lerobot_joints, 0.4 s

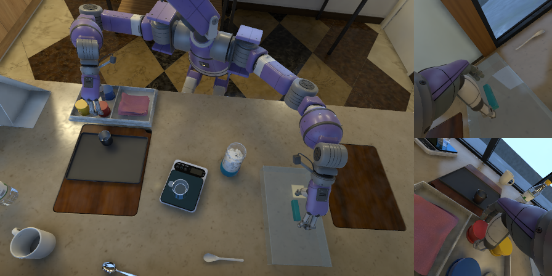R joints 124 85 -74 122 83 -67 24, 488 -311 905, 0 0 -100, 96 26 0, 57, tips 14 10 124, 24 82 125, 6 82 125, -10 42 57. L joints 138 56 -87 46 82 -67 5, 662 526 950, 0 0 -100, -97 -26 0, 88, tips 15 5 124, 24 -98 126, 7 -98 125, -10 -40 66. Torso joints 265. Base. Camera 944 215 1697, -50 -7 -86, -29 95 9
{"right_j1.pos": 124.3, "right_j2.pos": 84.8, "right_j3.pos": -74.4, "right_j4.pos": 121.5, "right_j5.pos": 82.9, "right_j6.pos": -67.5, "right_j7.pos": 23.5, "right_grip.pos": 59, "right_thumb_x.pos": 13.9, "right_thumb_y.pos": 9.9, "right_thumb_z.pos": 124.2, "right_index_x.pos": 24.1, "right_index_y.pos": 81.6, "right_index_z.pos": 125.3, "right_middle_x.pos": 6.1, "right_middle_y.pos": 81.9, "right_middle_z.pos": 124.6, "right_ring_x.pos": -9.9, "right_ring_y.pos": 42.1, "right_ring_z.pos": 57.5, "left_j1.pos": 138.5, "left_j2.pos": 56.1, "left_j3.pos": -86.9, "left_j4.pos": 46.4, "left_j5.pos": 82.3, "left_j6.pos": -67.4, "left_j7.pos": 5.2, "left_grip.pos": 92, "left_thumb_x.pos": 15.3, "left_thumb_y.pos": 4.8, "left_thumb_z.pos": 124.4, "left_index_x.pos": 23.8, "left_index_y.pos": -98.4, "left_index_z.pos": 125.6, "left_middle_x.pos": 6.5, "left_middle_y.pos": -98.1, "left_middle_z.pos": 125.3, "left_ring_x.pos": -10.1, "left_ring_y.pos": -39.7, "left_ring_z.pos": 66.3, "t1.pos": 264.9, "forward.pos": 0.0, "left.pos": 0.0, "turn_left.pos": 0.0}

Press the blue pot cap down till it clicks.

{"right_j1.pos": 126.7, "right_j2.pos": 89.8, "right_j3.pos": -70.4, "right_j4.pos": 125.0, "right_j5.pos": 88.3, "right_j6.pos": -71.7, "right_j7.pos": 21.8, "right_grip.pos": 59, "right_thumb_x.pos": 14.9, "right_thumb_y.pos": 10.9, "right_thumb_z.pos": 124.2, "right_index_x.pos": 23.6, "right_index_y.pos": 82.3, "right_index_z.pos": 125.3, "right_middle_x.pos": 6.0, "right_middle_y.pos": 82.7, "right_middle_z.pos": 125.6, "right_ring_x.pos": -9.9, "right_ring_y.pos": 40.8, "right_ring_z.pos": 64.8, "left_j1.pos": 138.5, "left_j2.pos": 56.3, "left_j3.pos": -86.9, "left_j4.pos": 46.8, "left_j5.pos": 82.3, "left_j6.pos": -67.4, "left_j7.pos": 5.4, "left_grip.pos": 91, "left_thumb_x.pos": 15.4, "left_thumb_y.pos": 4.7, "left_thumb_z.pos": 124.4, "left_index_x.pos": 23.2, "left_index_y.pos": -98.3, "left_index_z.pos": 124.9, "left_middle_x.pos": 6.5, "left_middle_y.pos": -98.1, "left_middle_z.pos": 125.2, "left_ring_x.pos": -10.0, "left_ring_y.pos": -39.7, "left_ring_z.pos": 66.4, "t1.pos": 264.9, "forward.pos": 0.0, "left.pos": 0.0, "turn_left.pos": 0.0}
